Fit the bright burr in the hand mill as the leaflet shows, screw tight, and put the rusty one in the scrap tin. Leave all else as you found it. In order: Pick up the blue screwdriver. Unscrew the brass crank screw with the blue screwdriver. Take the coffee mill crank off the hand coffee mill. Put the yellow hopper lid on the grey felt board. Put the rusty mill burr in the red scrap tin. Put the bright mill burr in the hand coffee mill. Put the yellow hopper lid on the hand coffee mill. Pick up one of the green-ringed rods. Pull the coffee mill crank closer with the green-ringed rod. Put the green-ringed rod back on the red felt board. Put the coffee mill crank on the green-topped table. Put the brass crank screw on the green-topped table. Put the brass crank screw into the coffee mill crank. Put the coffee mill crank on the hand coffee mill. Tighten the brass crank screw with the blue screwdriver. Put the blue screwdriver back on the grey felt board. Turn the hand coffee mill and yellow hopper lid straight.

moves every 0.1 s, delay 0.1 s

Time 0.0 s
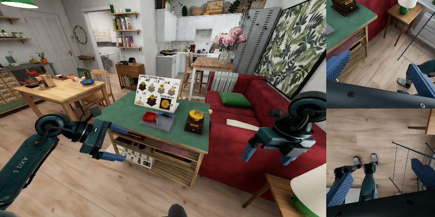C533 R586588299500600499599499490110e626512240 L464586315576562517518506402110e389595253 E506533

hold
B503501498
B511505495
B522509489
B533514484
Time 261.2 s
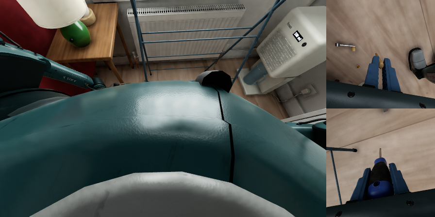C569 R598678284544588517507516402032e615569253 L427661307509598481575481437008e390541303 E518569

B496469510
B496473510
B497477508
B498482506
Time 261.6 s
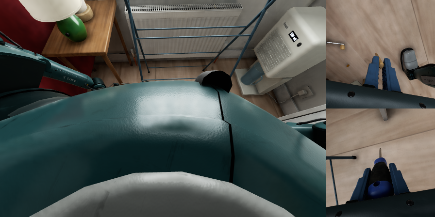C569 R598678285543588517507516402032e615569254 L427661307508598481575481437008e389541303 E518569

B498487504
B499493503
hold
hold
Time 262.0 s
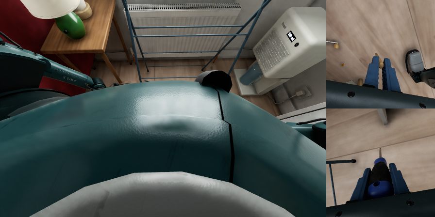C569 R598678285543588517507516402032e614569254 L427661307508598481575481437008e388541304 E518569

hold
hold
hold
R500498500 L500498500
R500495500e500496500 L500496500e500496500
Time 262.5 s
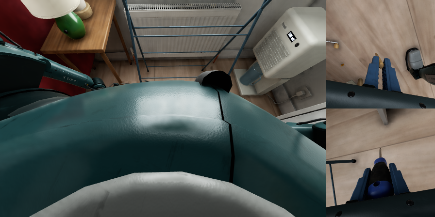C569 R598678284544588517507516402032e614569254 L427661307509598481575481437008e388541304 E518569

R500492500e500492500 L500492500e501492501
R500489500e499488500 L500489500e501488501
R500486500e499486500 L500486500e500486500
R500482500e500482500 L500483500e500483500
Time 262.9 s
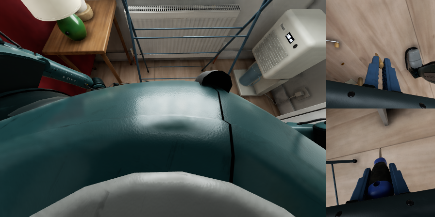C569 R598678284544588517507516402032e614568254 L427661307509598481575481437008e388541304 E518569

R500480500e500480500 L500480500e500480500
R500477500e501477500 L500476500e499477499
R500474500e502476499 L500474500e497476498
R500474500e503476499 L500474500e497476498
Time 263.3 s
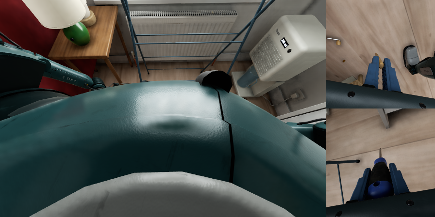C569 R598677285543588517507516402032e614567254 L427660307509598481575481437008e388540303 E518569

R500477500e502478500 L500477500e499478499
R500481500e500481500 L500481500e500481500
R501481500e499481500 L500482500e501482500
R500479500e500478500 L500479500e500479500
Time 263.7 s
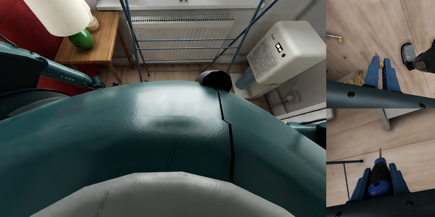C569 R598676285544588517507516402032e615567254 L427659307509598481575481437008e387539303 E518569

R500479500e500479500 L500479500e501479501
R500479500e500479500 L500479500e500479500
R500478500e500478500 L500479500e500479499
R500477500e500477500 L500477500e500477499
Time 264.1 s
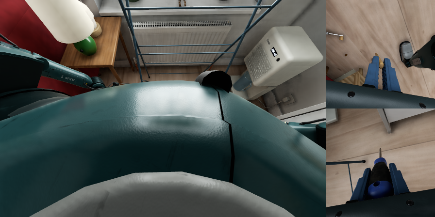C569 R598676285544588517507516402032e615566254 L427659307509598481575481437008e387539303 E518569

R500477500e500477500 L500477500e500477500
R500478500e500478500 L500478500e501478501
R500479500e500479500 L500480500e501479501
R500480500e500480500 L500480500e501480501
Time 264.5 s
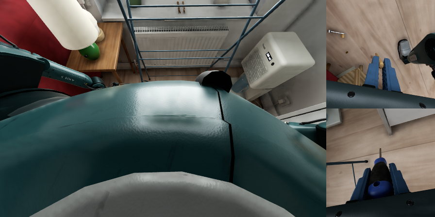C569 R598676285544588517507516402032e615567254 L427659307509598481575481437008e387539303 E518569

R500480500e500480500 L500480500e500480500
R500480500e500480500 L500480500e500480500
R500479500e500479500 L500480500e500480500
R500478500e500478500 L500478500e499478499
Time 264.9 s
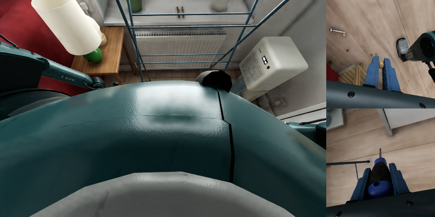C569 R598676285544588517507516402032e615567254 L427659307509598481575481437008e387539303 E518569

R500478500e500478500 L500478500e500478500
R500479500e500479500 L500479500e501478501
R500478500e500479500 L500478500e500478500
R499478500e500478500 L500478500e500478500
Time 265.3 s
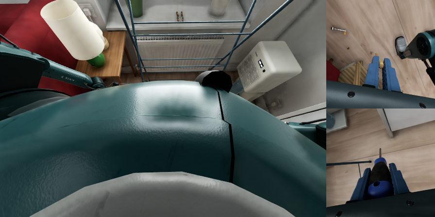C569 R598676285544588517507516402032e615567254 L427659307509598481575481437008e387539303 E518569

R500478500e500478500 L500478500e500478500
R500479500e500479500 L500480500e501479501
R500479500e500479500 L500479500e500479500
R500478500e500478500 L500478500e499479499
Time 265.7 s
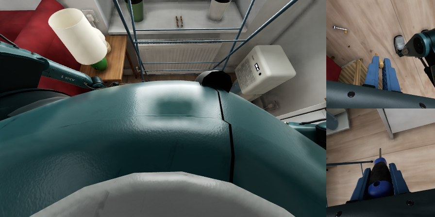C569 R598676285544588517507516402032e615567254 L427659307509598481575481437008e387539303 E518569

R500478500e500478500 L500478499e500478500
R500478500e500478500 L500479500e500478501
R500478500e500478500 L500478501e500478500
R500477500e500478500 L500478500e500478499
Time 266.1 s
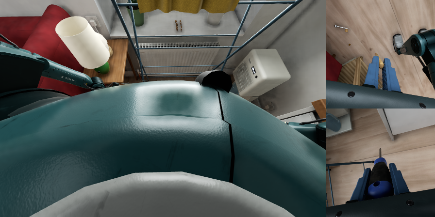C569 R598676285543588517507516402032e615566254 L427659307509598481575481437008e387539303 E518569

R500478500e500478500 L500478499e500478500
R500479499e500479500 L500479500e501479501
R500479500e500479500 L500479501e500479500
R500479500e500479500 L500480500e500479500
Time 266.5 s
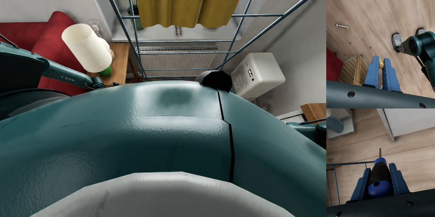C569 R598676284543588517507516402032e615567254 L427659307509598481575481437008e387539303 E518569

R500479500e500479500 L500479499e500479500
R500480500e499479500 L500479500e501479501
R500482500e498480501 L500481500e502480502
R500485500e497483501 L500486500e504483504
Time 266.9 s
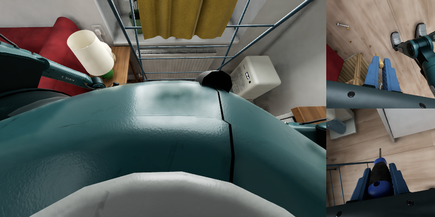C569 R598676285544588517507516402032e614567254 L427660307509598481575481437008e388540303 E518569

R500488500e498487501 L500489500e502487502
R500492500e500492500 L500492500e500492500
R500495500e500496500 L500495500e499495499
hold
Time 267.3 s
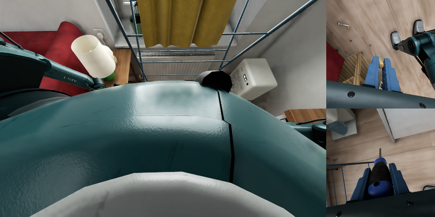C569 R598678284544588517507516402032e614569254 L427661307509598481575481437008e388541304 E518569

hold
hold
hold
L499504498
L499510495499501501500
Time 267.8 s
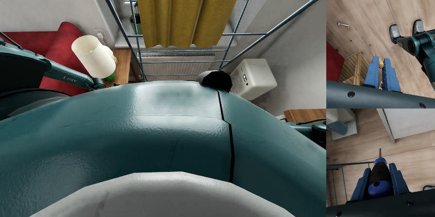C569 R598678284544588517507516402032e614569254 L427661307509598481575481437008e388542304 E518569

L498520490499501502500e505516501
L497528486499501502500e505525497
L495536481499502503500e507532495
L495541480498502503500e511536495
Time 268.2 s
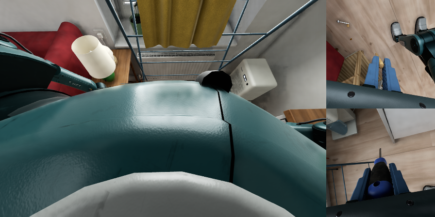C569 R598678284544588517507516402032e614569254 L426671302506598479575482436008e391552304 E518569

L495544478498502503500e516537497
L495544478498502504500
L495544478499503504500
L495544478499503504500
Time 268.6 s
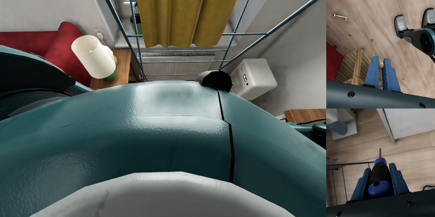C569 R598678284544588517507516402032e614569254 L424689293500597476574484434008e400567303 E518569

L495544478498502503500
L495544479498502503500
L495539481499502503500
L496532484499502503500
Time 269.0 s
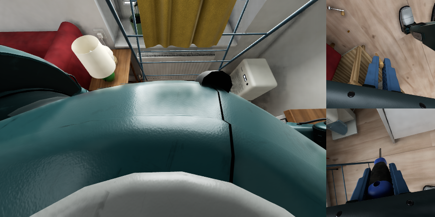C569 R598678284544588517507516402032e614569254 L422708284495596474572485432008e411583297 E518569

L497523489
L498515494499501502500
L499507497
hold
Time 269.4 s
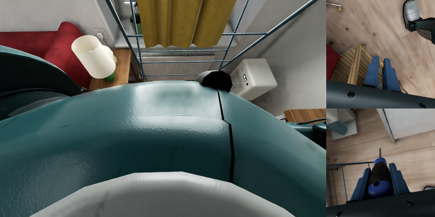C569 R598678284544588517507516402032e614569254 L421717279491596472571486431008e417590291 E518569

hold
hold
B500500501
B496496508
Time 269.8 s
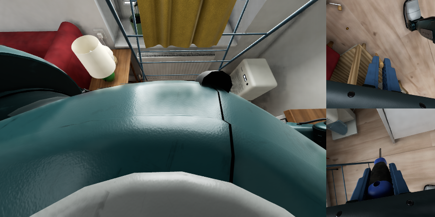C569 R598678284544588517507516402032e614569254 L421717279491596472571487431008e417590292 E518569

B489489522
B480481538
B474474551
B469468561
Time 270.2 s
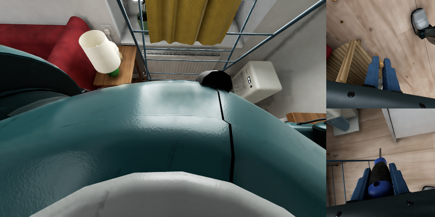C569 R598678284544588517507516402032e614569254 L421717279491596472571487431008e417590291 E518569

B467465567
R500500500 B467465568
B468467564
B472471557
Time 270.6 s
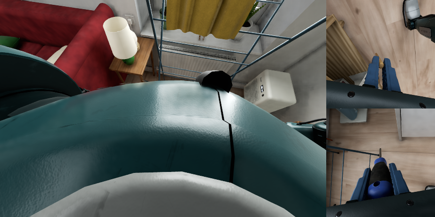C569 R598678285544588517507516402032e614569254 L421717279491596472571487431008e417590292 E518569

B477477546
B484484532
B492492516
B497498509
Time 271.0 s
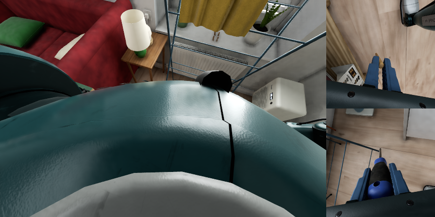C569 R598678285544588518507516402032e614569254 L421717280491596473571487431008e416590292 E518569

B496501514
B491501528
B486501542
B482501554
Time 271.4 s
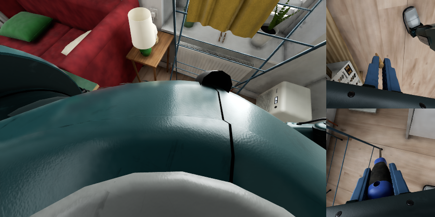C569 R598678285543588517507516402032e614569254 L421717279491596472571487431008e416590292 E518569

L499500500 B479500563
B477500570
B475500575
B475500577
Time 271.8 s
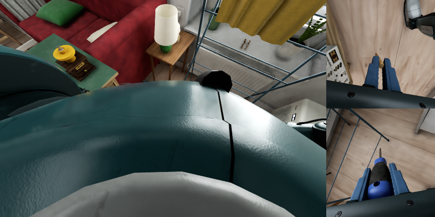C569 R598678284544588517507516402032e614569254 L421717279491596472571487431008e416590292 E518569

B475500576
B476500573
B478500567
B481500558
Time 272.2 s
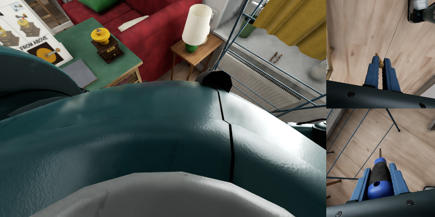C569 R598678285544588517507516402032e614569254 L421717279491596472571487431008e417590292 E518569

B485501547
B489501535
B493500522
B497500510
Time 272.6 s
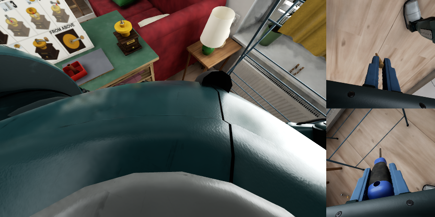C569 R598677285544588517507516402032e614569254 L421717279491596472571487431008e417590292 E518569

B500500507
B502499513
B502498523
B503497533
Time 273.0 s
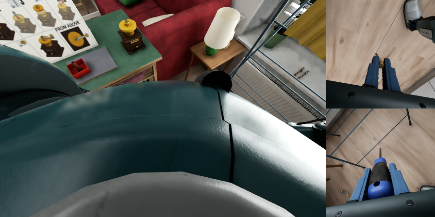C569 R598678284544588517507516402032e614569254 L421717279491596472571487431008e416590291 E518569

B503496542
B504495550
B505494557
B506494564
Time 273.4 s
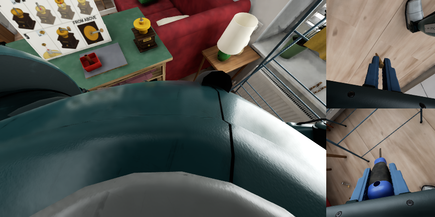C569 R598678285544588517507516402032e614569254 L421717279491596472571487431008e416590292 E518569

B506494570
B506493575
B506493578
B507492581
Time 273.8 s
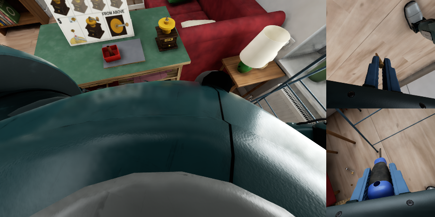C569 R598678285544588517507516402032e614569254 L421717279491596472571487431008e416590292 E518569

B507492583
B508492584
B508493583
B507493582
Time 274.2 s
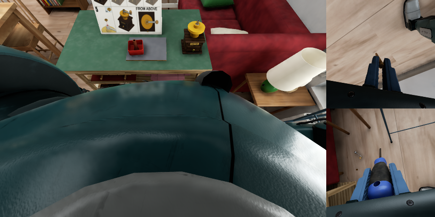C569 R598678285544588517507516402032e614569254 L421717279491596472571487431008e416590292 E518569

B506493579
B506493575
B506493570
B506494564
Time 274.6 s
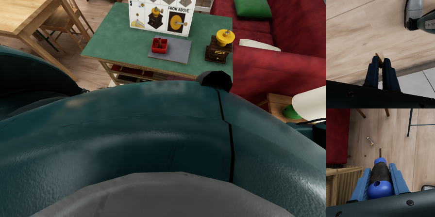C569 R598678284544588517507516402032e614569254 L421717279491596472571487431008e416590292 E518569

B505495557
B504496550
B504496542
B503496534
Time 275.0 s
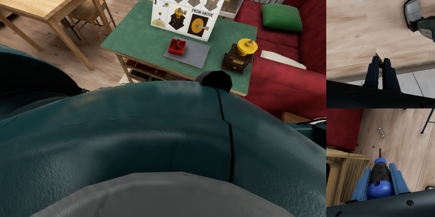C569 R598678285544588517507516402032e614569254 L421717279491596472571487431008e417590292 E518569

B502497525
B501499515
hold
hold
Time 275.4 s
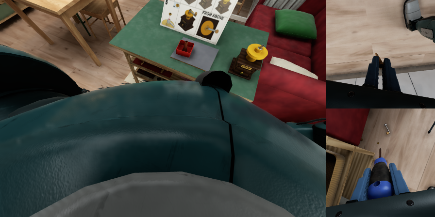C569 R598678284544588517507516402032e614569254 L421717279491596472571487431008e417590291 E518569

hold
hold
hold
E490489
E465464
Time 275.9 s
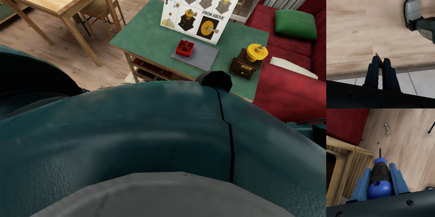C569 R598678285544588517507516402032e614569254 L421717279491596472571487431008e416590291 E518569

E434432
E410407
E405402
E422420
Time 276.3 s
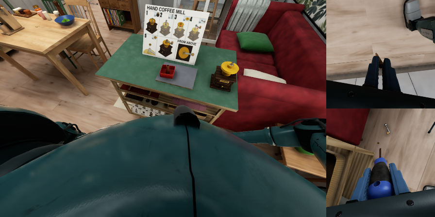C553 R581683303537588528533516407032e604574278 L411723251499596471587487452008e404595262 E503553

hold
hold
hold
hold
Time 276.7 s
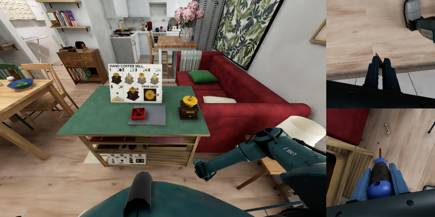C541 R563688315531588536552516416032e591580295 L408728229505596471595487471008e399601238 E490540

hold
hold
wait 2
Le498501492
Le497502486
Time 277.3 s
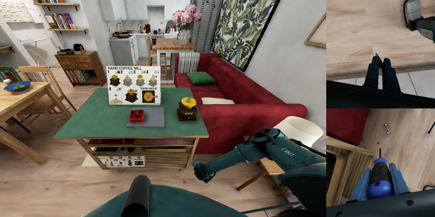C540 R562689316530588536552516416032e591580296 L408728229505596471595487472008e398601236 E490540

Le498502484
Le499502484
L500500501e500503484
Le501503485
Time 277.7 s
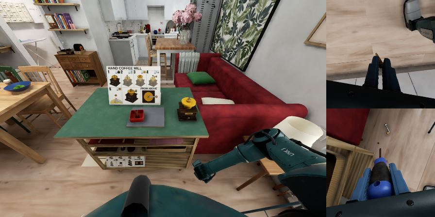C540 R562689316530588536552516416032e591580296 L408728229505596471595487472008e398602230 E490540

Le502503485
Le502503485
Le503504485
Le504504485
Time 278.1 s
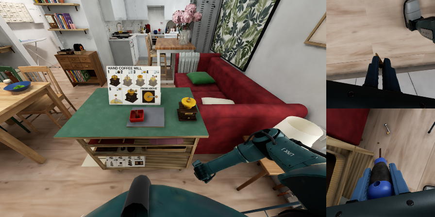C540 R562688316530588536552516416032e591580296 L408728229505596471595487472008e399603224 E490540

L500500500e506504486
Le507504486
L499499501e506503487
L498495503501501501500
